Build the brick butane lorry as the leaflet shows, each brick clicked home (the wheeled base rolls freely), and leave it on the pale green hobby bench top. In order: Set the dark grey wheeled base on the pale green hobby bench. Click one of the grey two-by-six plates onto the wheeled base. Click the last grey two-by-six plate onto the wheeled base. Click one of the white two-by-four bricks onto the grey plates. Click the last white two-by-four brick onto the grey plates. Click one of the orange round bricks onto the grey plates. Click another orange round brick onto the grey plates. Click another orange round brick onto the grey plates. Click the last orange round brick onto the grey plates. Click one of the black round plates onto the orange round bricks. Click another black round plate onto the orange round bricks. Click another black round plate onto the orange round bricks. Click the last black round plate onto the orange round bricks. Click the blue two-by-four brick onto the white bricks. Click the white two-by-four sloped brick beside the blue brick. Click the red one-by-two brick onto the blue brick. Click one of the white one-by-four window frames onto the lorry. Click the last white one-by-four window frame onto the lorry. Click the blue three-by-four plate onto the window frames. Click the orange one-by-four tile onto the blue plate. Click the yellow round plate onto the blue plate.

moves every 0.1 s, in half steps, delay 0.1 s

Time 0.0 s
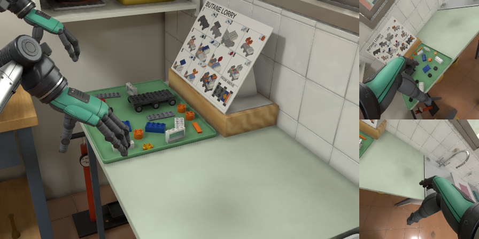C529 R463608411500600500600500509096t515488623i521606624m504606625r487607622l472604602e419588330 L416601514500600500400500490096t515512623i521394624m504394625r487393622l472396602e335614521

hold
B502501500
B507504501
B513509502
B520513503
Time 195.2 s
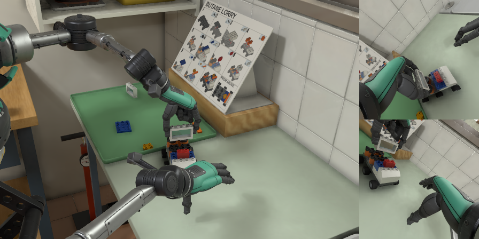C529 R521654431522592532569462562096t515488623i521606624m504606625r487607622l472604602e444612332 L507639475500600500402500481039t515492625i513420625m507456563r490459557l479460552e432591540

L501528490t501464493r500498499l500499499
L500524500
L498514501
hold
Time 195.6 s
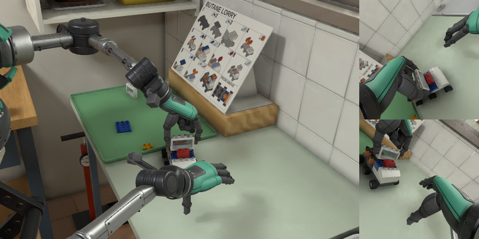C529 R520654431522592531569462562096t515488623i521606624m504606625r487607622l472604602e444612332 L507644471499600499401499485039t514492625i513420625m506455562r490457556l478458551e433593538

hold
hold
L502500499499504498500
L502500496499506498500
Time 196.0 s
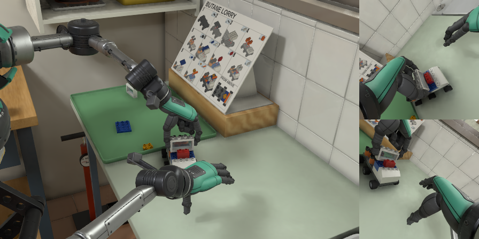C529 R520654431522592532569462562096t515488623i521606624m504606625r487607622l472604602e444612332 L507644471500600499401499486039t514492625i513420625m506455562r490457556l478458551e433594538

L501502495
L501500495
L500502496
Lt500464492
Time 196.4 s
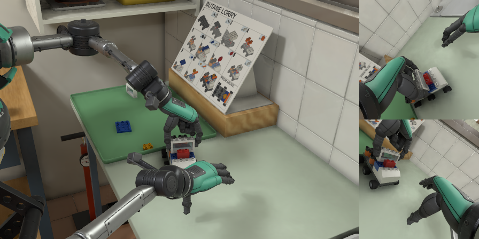C529 R520654431522592531569462562096t515488623i521606624m504606625r487607622l472604602e444612332 L508645470500600499401500488039t514492625i513420625m506455562r490457556l478458551e433594538

L499502498
L500502500
L500506500
L500506500
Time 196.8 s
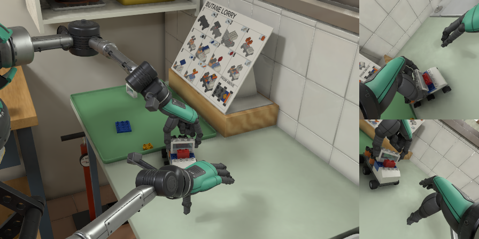C529 R520654431522592532569462562096t515488623i521606624m504606625r487607622l472604602e444612332 L508645470500600499401500488039t512492624i513420625m506455562r490457556l478458551e433594537

hold
hold
L500496500
L500492500502500499500t504464494
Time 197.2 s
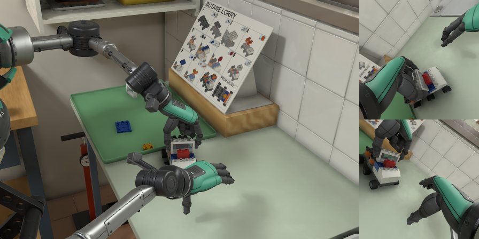C529 R520654431522592532569462562096t515488623i521606624m504606625r487607622l472604602e444612332 L508646470500600499401500488039t512492624i513420625m506455562r490457556l478458551e433595537

L502492499
hold
hold
hold
L498500501498496501500t504463493i506534491
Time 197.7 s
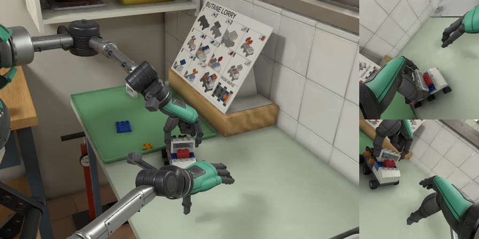C529 R520654431522592532569462562096t515488623i521606624m504606625r487607622l472604602e444612332 L508645469500600500401500488040t512492624i513421625m506455562r490457556l478458551e434594537

L498502501497494499500
hold
L499500498500498500500
L499502498
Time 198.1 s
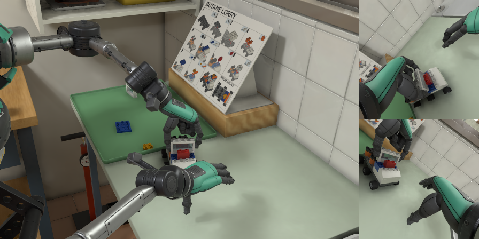C529 R520654431522592532569462562096t515488623i521606624m504606625r487607622l472604602e444612332 L508645470501600498401500485040t512492624i517420626m506455562r490457556l478458551e434594537

L500502500
L500504500
L500506500
Lt505463493
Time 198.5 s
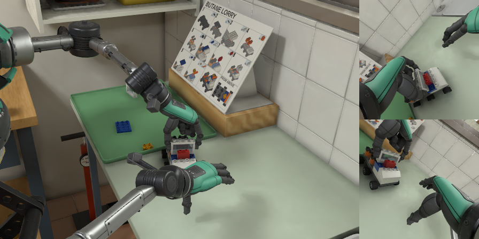C529 R520654431522592532569462562096t515488623i521606624m504606625r487607622l472604602e444612332 L508645469501600498401500485040t512492624i517420626m506455562r490457556l478458551e434595537

hold
hold
L500498500t506463493
L500492500502500499500
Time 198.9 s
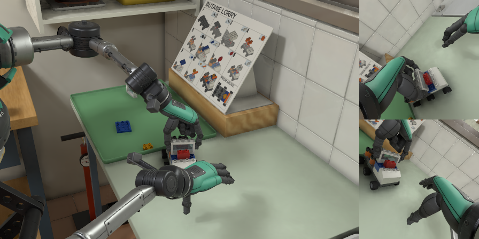C529 R520654431522592532569462562096t515488623i521606624m504606625r487607622l472604602e444612332 L508645469500600498401500485040t513492624i517420626m506455562r490457556l478458551e434595537

L502490499
hold
hold
hold
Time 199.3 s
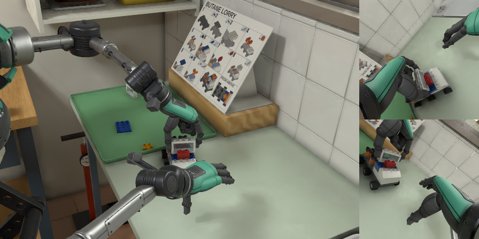C529 R520654431522592532569462562096t515488623i521606624m504606625r487607622l472604602e444612332 L508644469501600499401501485040t514492624i517420626m506455562r490457556l478458551e434594537

L498500501502498499500t505463493
L497502499503496501500
hold
L499502498
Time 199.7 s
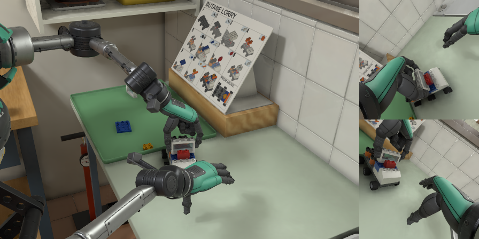C529 R520654431522592532569462562096t515488623i521606624m504606625r487607622l472604602e444612332 L508645469501600500401501483040t516492624i517420626m506455562r490457556l478458551e435594536

L500502500
L500504500
L500506500
L500506500
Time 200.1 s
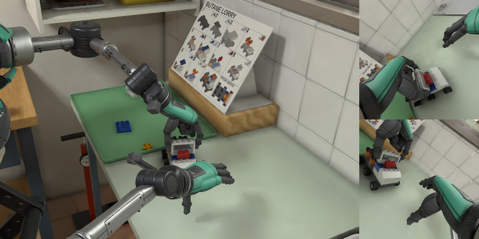C529 R520654431522592531569462562096t515488623i521606624m504606625r487607622l472604602e444612332 L508645469501600500401501483040t516492624i517420626m506455562r490457556l478458551e435595536

L498504501
hold
hold
hold
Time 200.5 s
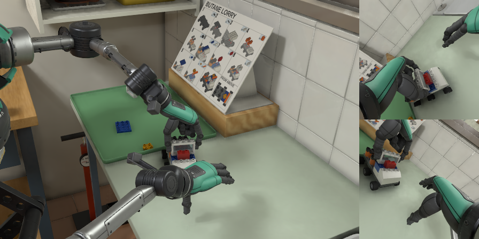C529 R520654431522592532569462562096t515488623i521606624m504606625r487607622l472604602e444612332 L508645469501600500401501483040t516492624i517420626m506455562r490457556l478458551e435595536

L500496500502500499500
L501492497
L501492497
hold
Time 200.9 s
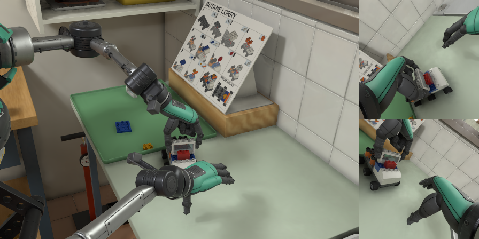C529 R520654431522592532569462562096t515488623i521606624m504606625r487607622l472604602e444612332 L508645469501600501401501483040t516492624i517420626m506455562r490457556l478458551e435594536

hold
hold
L500500500501502502500e500492500
L500502500503504501500
L499502498503504501500
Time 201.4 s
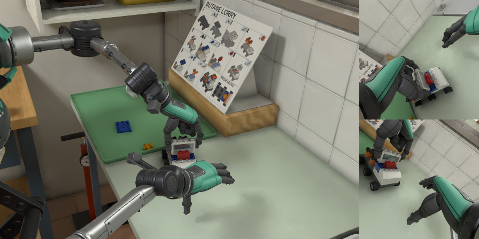C529 R521654431522592532569462562096t515488623i521606624m504606625r487607622l472604602e444612332 L508644469501600502401501484040t516492624i517420626m506455562r490457556l478458551e435593535

hold
L500502500
L500502500
L500504500
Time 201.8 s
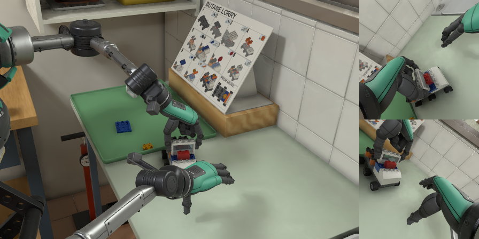C529 R520654431522592531569462562096t515488623i521606624m504606625r487607622l472604602e444612332 L508645469500600502401501485040t516492624i517420626m506455562r490457556l478458551e435594535

L500504500
L500504500
hold
hold
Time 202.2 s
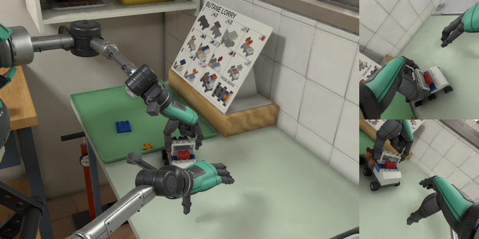C529 R520654431522592532569462562096t515488623i521606624m504606625r487607622l472604602e444612332 L508645469500600502401501485040t516492624i517420626m506455562r490457556l478458551e435594535

hold
L498512501
L498520501
L498524501
L498528501
